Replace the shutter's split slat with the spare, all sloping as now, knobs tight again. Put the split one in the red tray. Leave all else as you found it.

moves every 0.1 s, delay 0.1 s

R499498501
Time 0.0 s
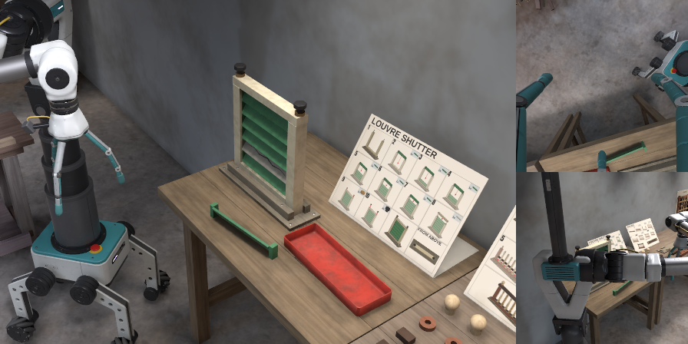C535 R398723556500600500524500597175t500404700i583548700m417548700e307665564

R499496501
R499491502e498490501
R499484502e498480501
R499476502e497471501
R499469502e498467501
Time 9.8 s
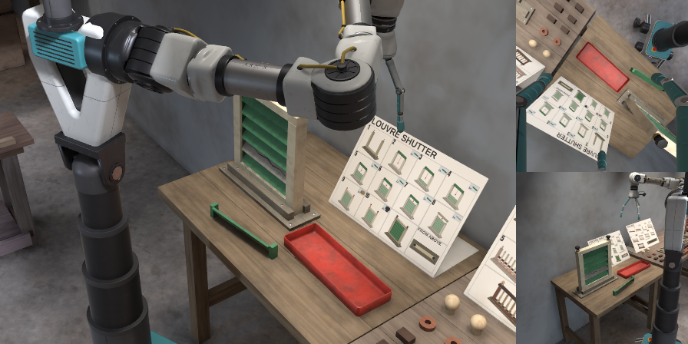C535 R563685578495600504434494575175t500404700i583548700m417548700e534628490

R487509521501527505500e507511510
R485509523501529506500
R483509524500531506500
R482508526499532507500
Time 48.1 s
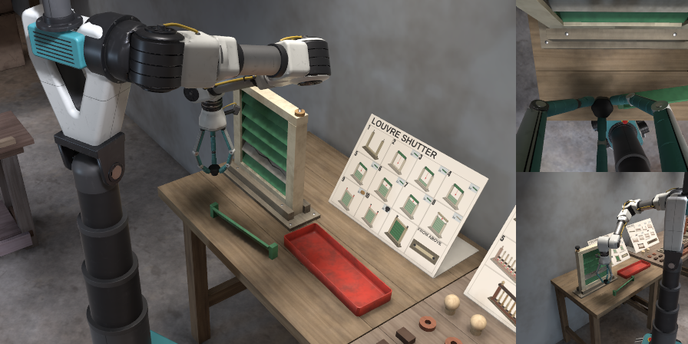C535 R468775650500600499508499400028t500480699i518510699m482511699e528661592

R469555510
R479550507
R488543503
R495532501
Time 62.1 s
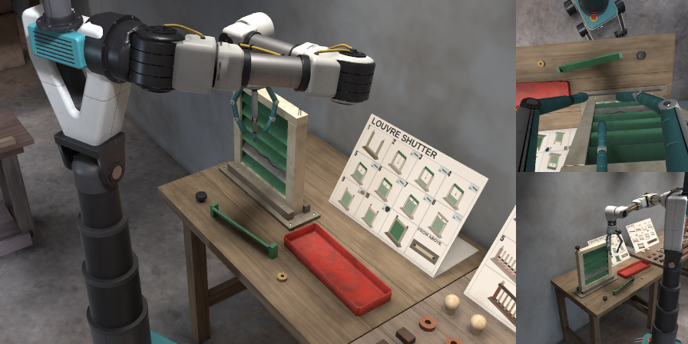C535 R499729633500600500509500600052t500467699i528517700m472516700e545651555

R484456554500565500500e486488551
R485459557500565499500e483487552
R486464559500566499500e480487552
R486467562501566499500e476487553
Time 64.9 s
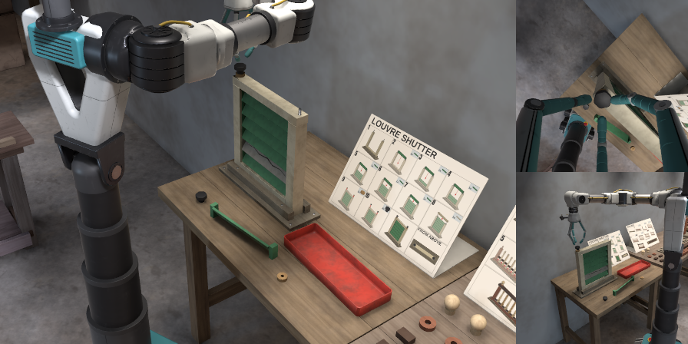C535 R488703694500600500577500436032t500475698i518510698m481511698e519641608

R499519499t500497501
R498512499
hold
R499501500
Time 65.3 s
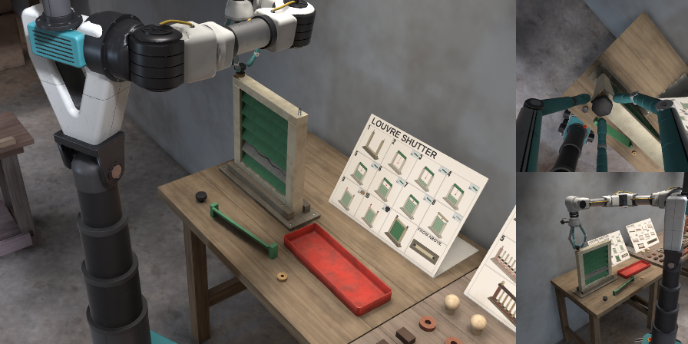C535 R488710694500600500577500436044t500471699i524514700m475514699e519644607

Rt500503500i497498500m503498500
Rt500509500i492496500m508496500
Rt500501500i498499500m502499500
Rt500513496i484491495m516491495
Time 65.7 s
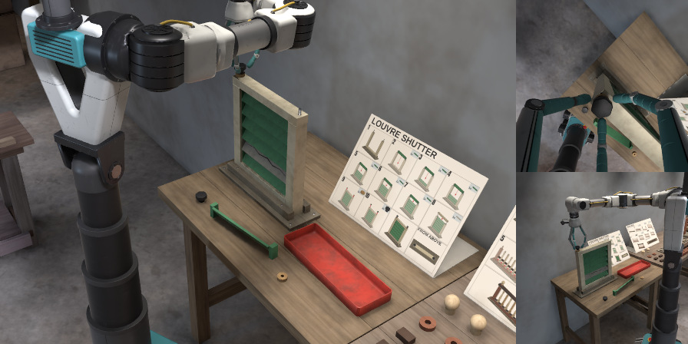C535 R489711694500600500577500436038t500475700i522513700m478513700e519645607

Rt500528489i466480484m535480484
Rt500543481i449471470m551470470
Rt500537484i454474474m546473474
Ri454473474m547473474
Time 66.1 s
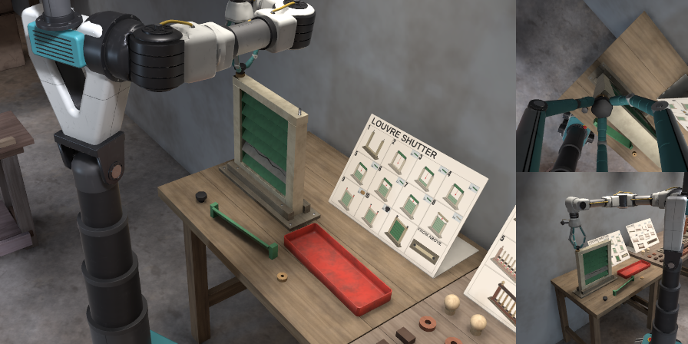C535 R489711694500600500577500436027t500481697i517510698m482511698e519645607

Rt500537485i453472473m548472473
Rt500538484i452472472m549471472
Rt500539483i451471470m550471470
Ri450471470
Rt500540482i449470469m552470469
Rt500541482i448470468m553469468
Rt500542481i447469467m554469467
R499497499t500543480i447469465m554468465
Ri446468464m555468464
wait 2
R499497499500477500500
R499497499500454500500
R499497499500436500500e501496499
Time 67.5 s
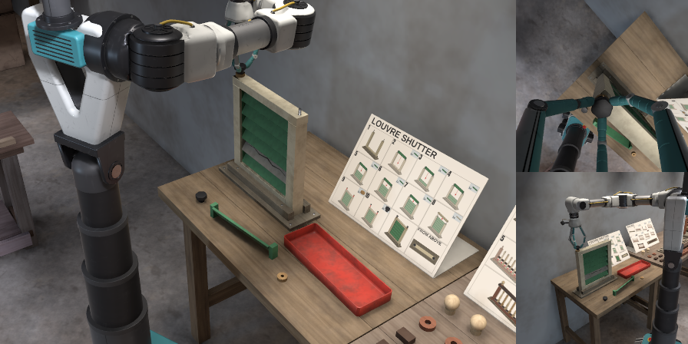C535 R489711694500600500580500440027t500481697i516510698m482510698e519645607

R499497499500430500500
R499497499500428500500
R499497499500427500500e501495499
R499497499500427501500
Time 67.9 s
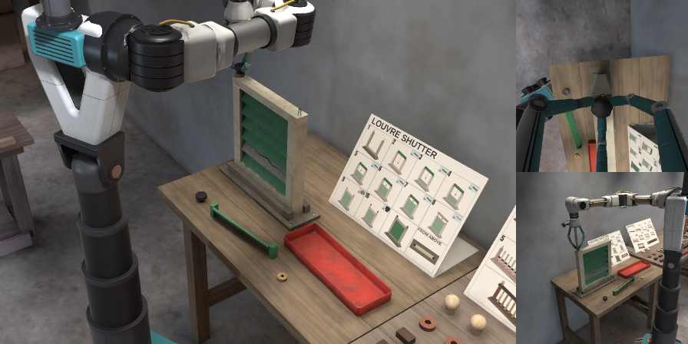C535 R488711694500600500599500511026t500481697i516510698m482510698e519644607

R500497499500427501500
R500497499500427500500e500495501
R500497499500427500500
R500497500500427500500
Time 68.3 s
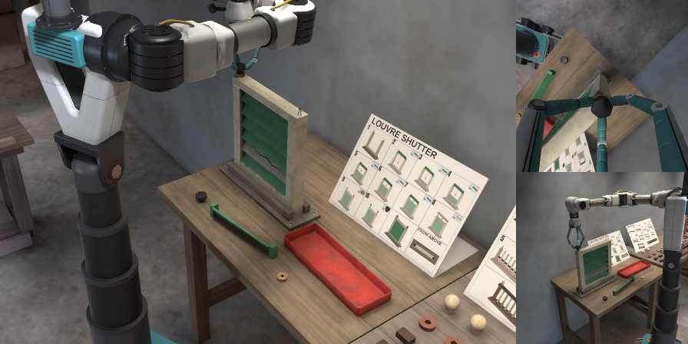C535 R488711694500600500559500581026t500481697i517510698m483510698e520643607

R500497500500428500500
R500497500500428500500e499497501
R499497500500427500500
R499497500500427500500
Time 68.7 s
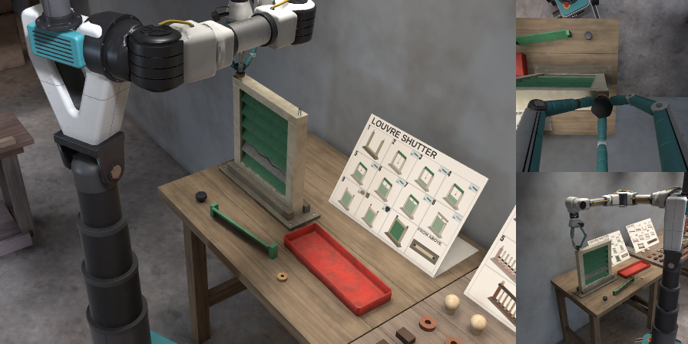C535 R488711694500600500481500598026t500481697i517510698m483510698e520642607

R499497500500427500500i444469464m555469464e499496501
R499497500500427500500
R499497500501427500500
R499497500501427500500e500497501
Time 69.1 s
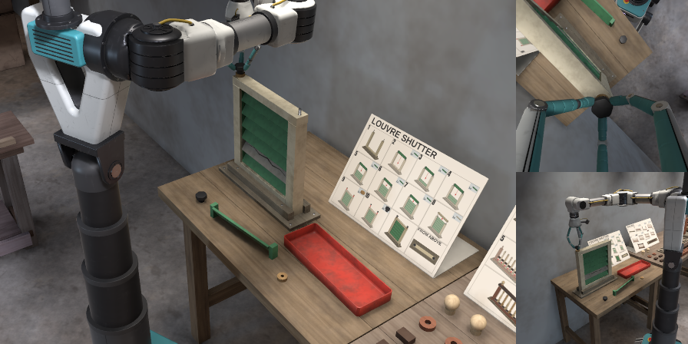C535 R489711693500600500415500552026t500481697i517510698m483511698e520641607

R499497500501427500500
R498497500500427499500
R498497500500427499500e498497502
R498497500500427499500
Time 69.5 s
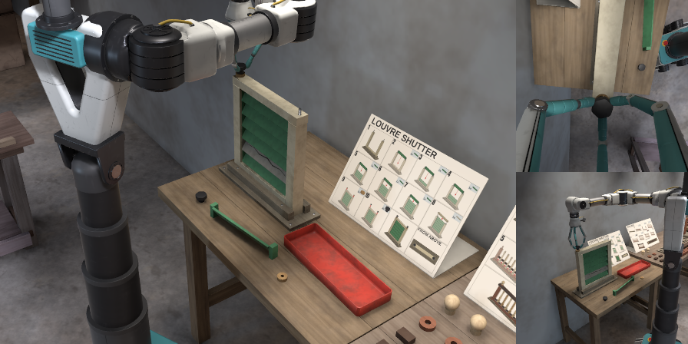C535 R489711694499600500404499472026t500481697i516511698m483511698e520640606

R498497500501427500500
R498498500501427500500e500496501
R498498499501427500500
R498497499501427499500
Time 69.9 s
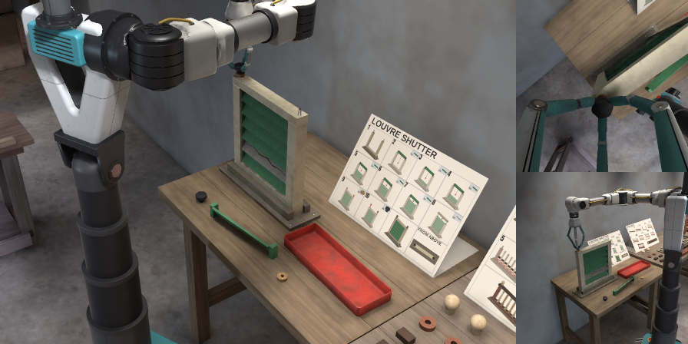C535 R489711694499600500456500410026t500481697i516511698m483511698e520640607

R498497499500431500500t500533487i457475476m545475476
R498497499500450500500t500512497i484491495m516491495
R498496499500476500500t500499500i500500501m500501500
R499496499500513500500i501501500m499501500e500498500
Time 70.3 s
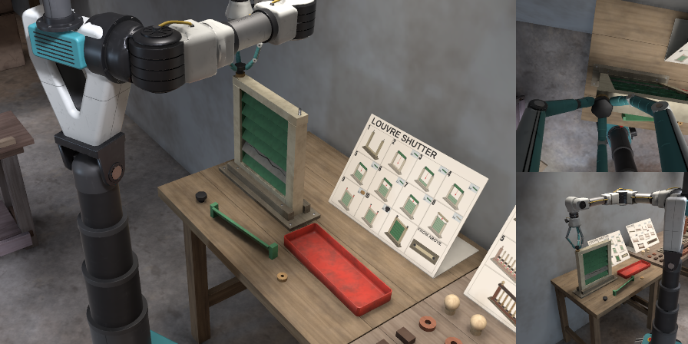C535 R489711694500600500530500405027t500480697i517511698m482511699e520639607

R499497499500543500500t500499499i501501499m499501499e500499500
R499498499500562500500t500499499i501501499m499501499
R498500499500570500500t500498500i502501500m498501500
R498500499500572500500t500498500i501501500e500503500
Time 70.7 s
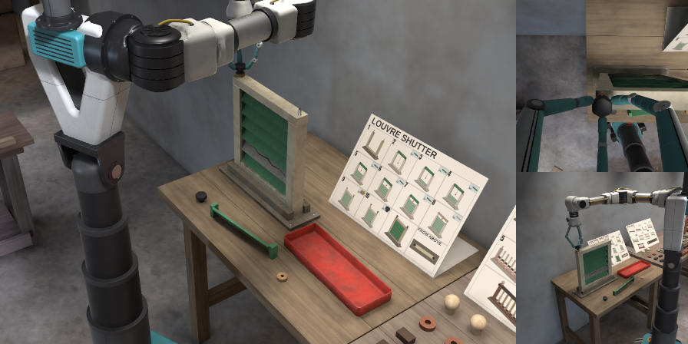C535 R489710694500600500500500400033t500478697i519512699m479513699e520639607

R498499500500573499500t500499500m499500500
R498498500500573499500t500498501i503501500m498500500e499500501
R498499499500573500500t500497502i503501501
R499499499500573500500t500497502i503501501m498501501e500502500
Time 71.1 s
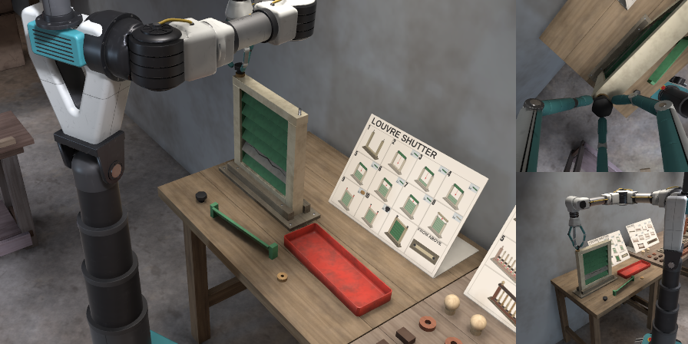C535 R489710694500600500427500432037t500476697i521513699m478513699e520639607

R499499499500573500500t500498501
R499499500500573500500i501500500e499501501
R498499500500573500500t500499500
R498499500500573500500
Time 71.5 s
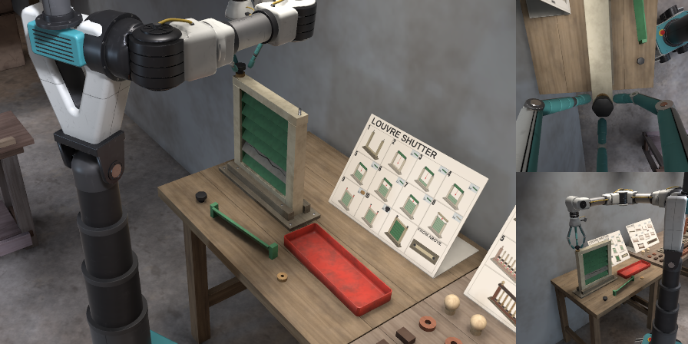C535 R489710694500600501400500509042t500473699i524514700m476514700e520640607

R498499499500573500500e499500502
R498499499500573501500
R498499499500573500500
R498498499500573500500
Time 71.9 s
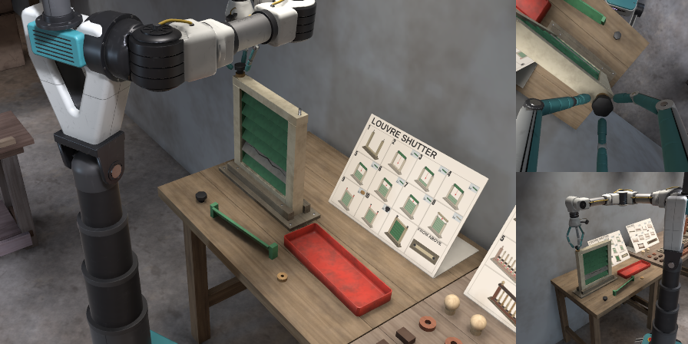C535 R489710694500600500439500579043t500472699i524514699m476514700e520640607

R498499500500573500500e499502501
R498499500500573500500
R499499500500573500500
R499499499500573500500
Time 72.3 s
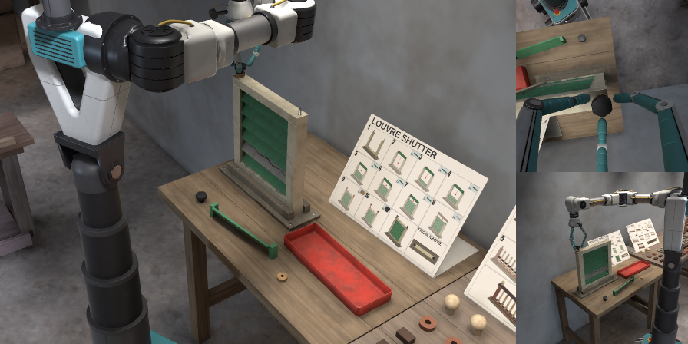C535 R489710694500600500518500598043t500472699i524514699m476514700e520641607

R499499499500574500500e500502500
R498499499500574500500
R498498500500573500500
R498498500500573500500
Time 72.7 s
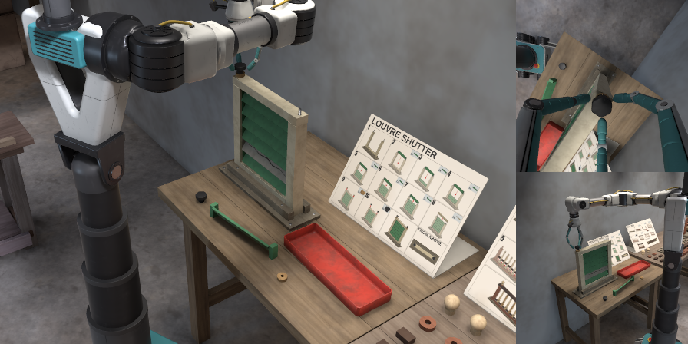C535 R489710694500600500585500553043t500472699i524514699m476514700e520642607

R499499500500573500500t500502500i498499500m502498500e500504499
R499499499500573500500t500504500i496498500m504497500
R499499499500569500500t500504500m504497500
R498499499500550500500t500504500i496498500m505498500
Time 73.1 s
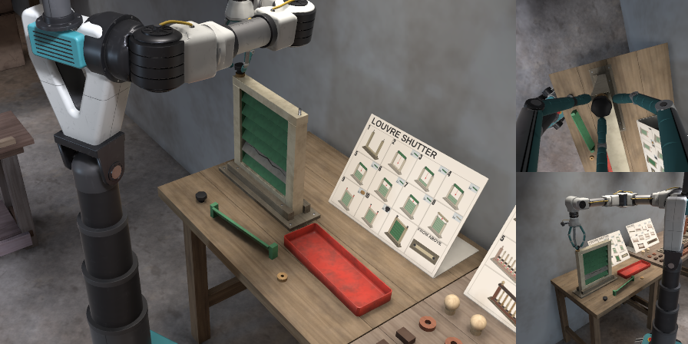C535 R489710694500600500596500473039t500474699i522513699m478513700e520643607

R498499499500528499500t500504500i496497500m504498500
Rt500504500i497498500
Rt500513496i484491494m517489494
Rt500524491i469483486m531481485
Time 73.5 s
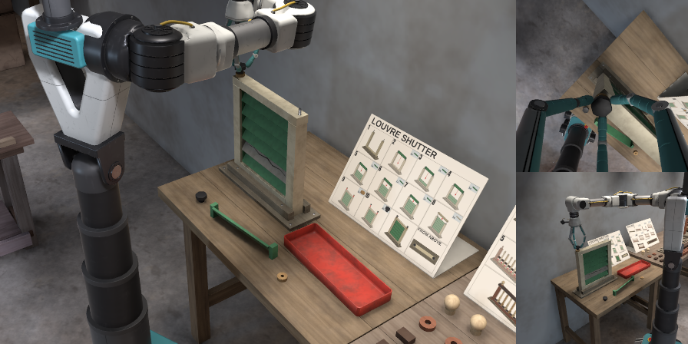C535 R489710694500600500576500434031t500477700i519511700m481512700e519644607

R499499500500500500500t500528488i464480482m536478481
R499498500500487500500t500522492i471484487m529482486
R499498500500465500500t500518494i475486490m525484489e500497500
R499498500500445500500t500516496i479487492m522486491
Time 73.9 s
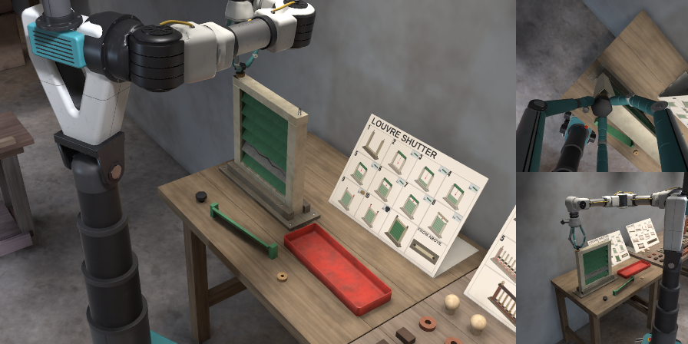C535 R489711694500600500577500436027t500479698i517510699m483511699e519645607

R498498500500433500500t500515496i481488493m521487492e500495500
R498498499500429500500t500514496i482489493m520489492
R498498499500427500500t500514496i483490494m519490493
R498498499500427500500t500513496i484490494m518490493e501497499
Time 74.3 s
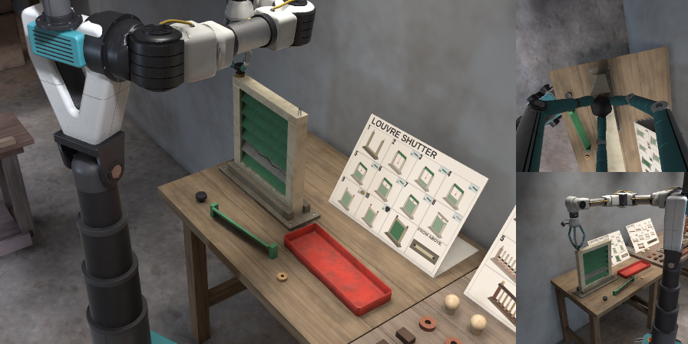C535 R489710694500600500600500498028t500479698i517510699m482510699e519643607

R498498499500427500500i484491494
R499498499500427500500t500512496e501496499
R499498499500427500500t500512497m517490494
R499498499500427500500i485491495
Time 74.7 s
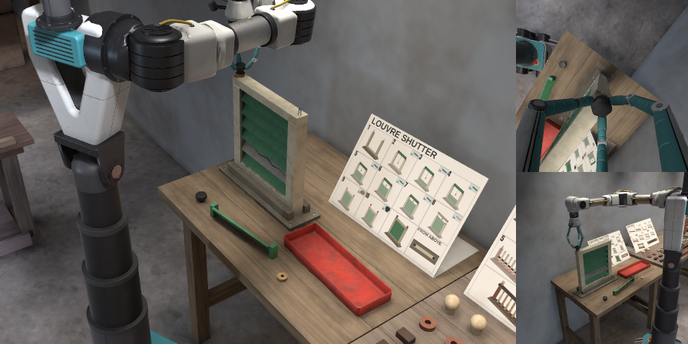C535 R489710694500600500569500573028t500479698i517510699m482510699e520642607

R499498499500426500500e500495501
R499499499500426500500m516491494
R499499499500427500500t500511497
R499499499500427500500t500513496i482489493m518489493
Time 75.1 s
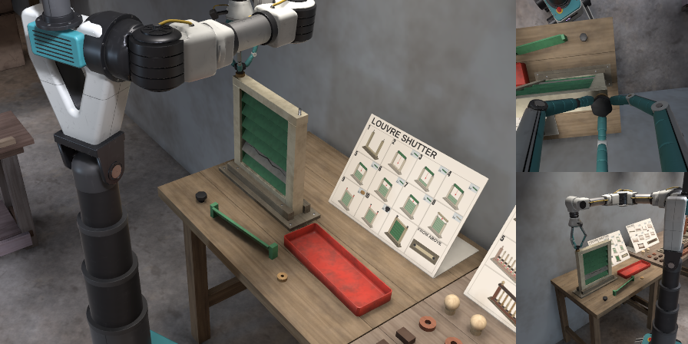C535 R489710694500600500492500600029t500479699i518510699m483511699e520641607

R499499499500427500500t500511497i485491494m516490494e499498502
R499499500500427500500
R499499500500427500500t500513496i482489493m518489493
R499499500500427499500t500515496i480488492m521487492e499496501
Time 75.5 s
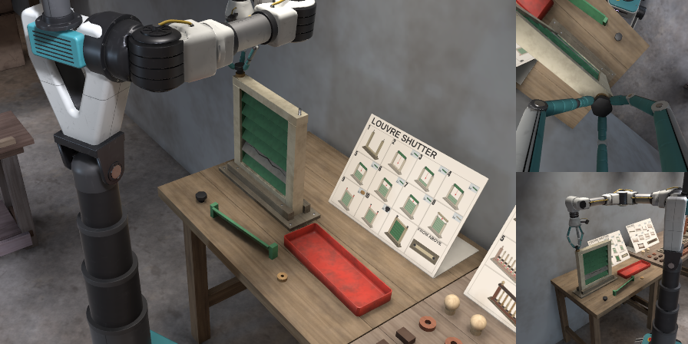C535 R488710694499600500421499561029t500479698i518511699m482511699e520640607

R499499500500426499500t500511497i485490494m516490494
R499499500501426500500t500512497i484490494m517490494
R499499500500427500500t500513496i481488492m520488492
R499499500500427500500t500515495i478487491m522487491e500499499
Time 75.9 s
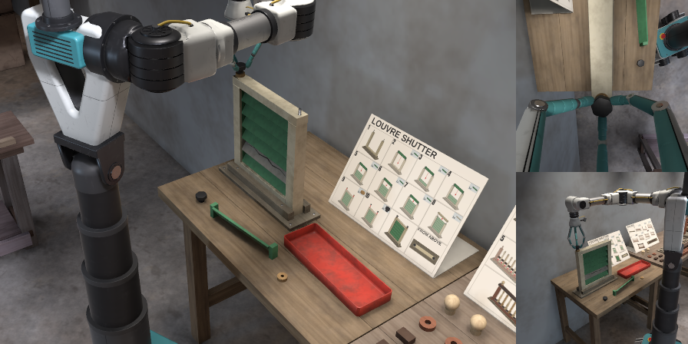C535 R488710694500600500402500483028t500479698i518511699m483511699e520639607

R499499500500427500500t500516495i477486491m523486490
R499499500501427500500i478486491
R499499500501427500500e500498501
R499499500501426500500t500513496i482488493m520488492
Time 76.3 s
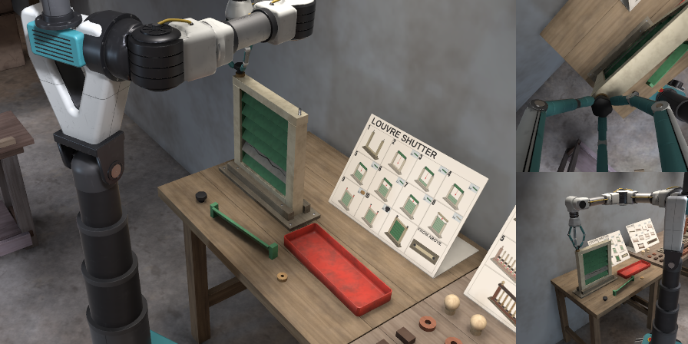C535 R489710694499600500446500416028t500480698i517511699m483511699e520639607

R499499500500426499500t500511497i484489494m518489493
R499499500500439499500t500505498i492494497m509494497
R499498500500461500500t500501500i500499500m501500500
R498498500500494500500t500499500i501500500m500501500e501497498
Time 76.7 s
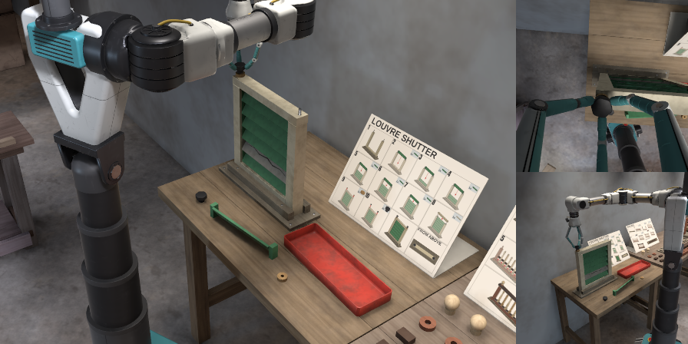C535 R489710694500600500524500403029t500479698i517511699m482511699e520639607

R498498500500529500500t500499500i502501500m500501500
R498498499500554500500t500498500i502501500m499501500
R498498499500567500500t500497500i502501500
R498499499500571500500t500497500i502501500m497501500e500503500
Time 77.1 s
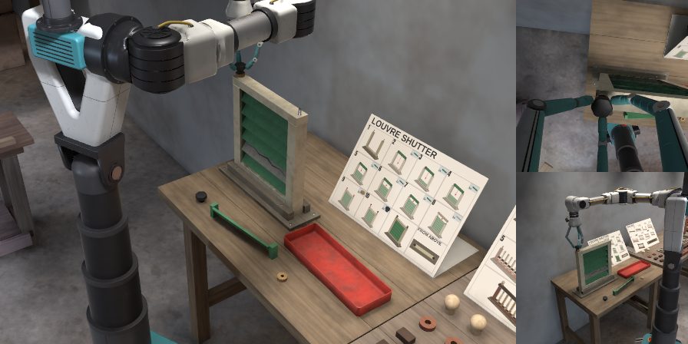C535 R489710694500600500510500401034t500477698i519512699m480513700e520638607

R498499499500573500500t500499500i503502500m497502500
R498499499500573500500t500499500i503501500e500501500
R498499499500573500500t500498501m498501500
R499499500500573500500i502500500
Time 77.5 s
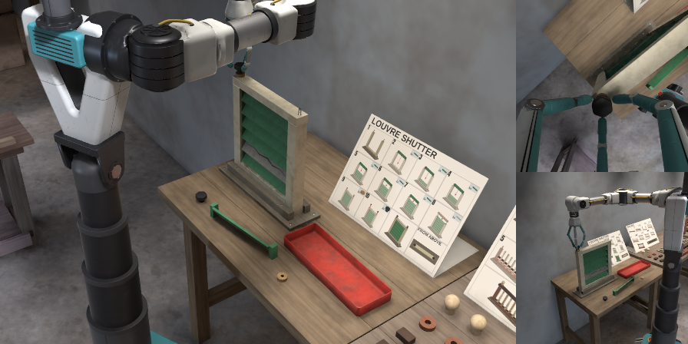C535 R489710694499600500434500425040t500474698i523514699m477514700e520639607

R499499500500573500500e499502502
R499499500499573500500t500499500
R498499499499573500500
R498498499500573500500e499501502
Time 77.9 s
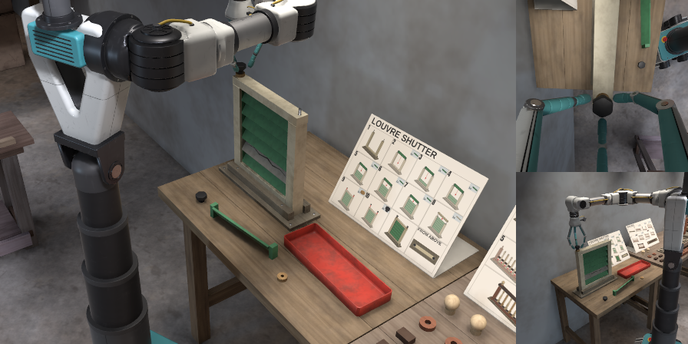C535 R489710694500600501400500498043t500472699i524514699m476515700e520640607

R498499500500573500500
R498499500500573500500
R498500499500573500500e499502502
R498499499500573500500
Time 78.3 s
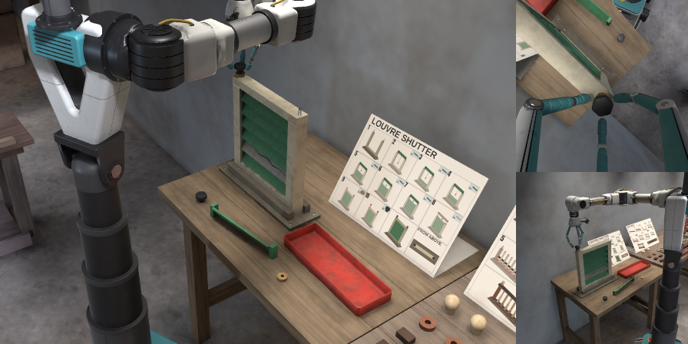C535 R489710694500600500431500572044t500472699i524514699m476515700e520640607

R499499499500573500500
R499498499500573500500e500501500
R499499499500573500500
R498499500500574500500
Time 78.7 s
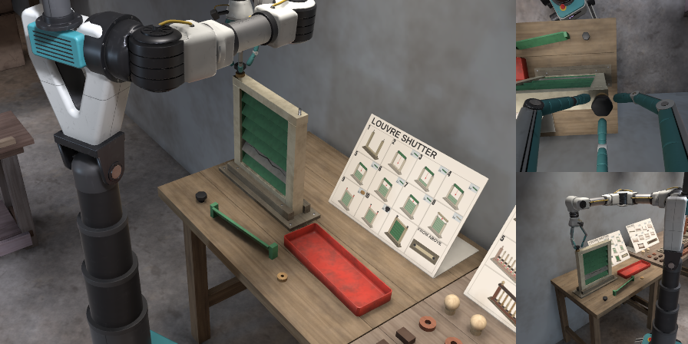C535 R489710694500600500507500600044t500472699i524514699m476515700e520641607

R498499500500574500500e499502501
R498499500500573500500
R499498499500573500500
R498499499500573500500
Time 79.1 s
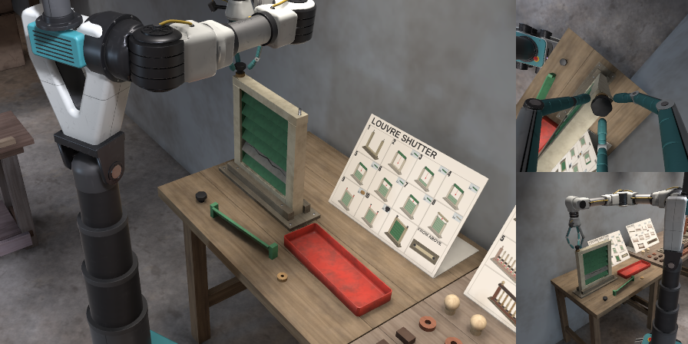C535 R489710694500600500579500562044t500472699i524514699m476515700e520642607

R498499499500573500500e500502500
R498499500500573500500t500504500i496498500m505497499
R498498500500573500500
R499498500500561500500t500504500m504497500
